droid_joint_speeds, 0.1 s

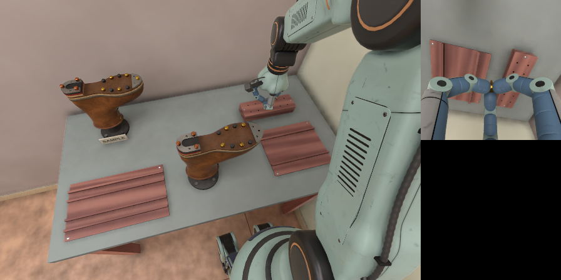R joints 13 20 107 3 45 2, 442 -102 205, 1 0 -100, 96 -28 1, 6, tips 0 -9 132, 9 6 132, -11 6 133. Torso joints 270. Base. Head -14 60. Camera 38 194 747, 49 -12 -86, -24 -97 0

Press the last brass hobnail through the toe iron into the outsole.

[-0.14, -0.60, 0.50, -0.04, 0.09, 0.51, 0.84, 0.000, 0.000, 0.000, 0.000, 0.000, 0.000, 0.000, 0.000, 0.000, 0.000, 0.000, 0.000, 0.00, 0.00, 0.00]
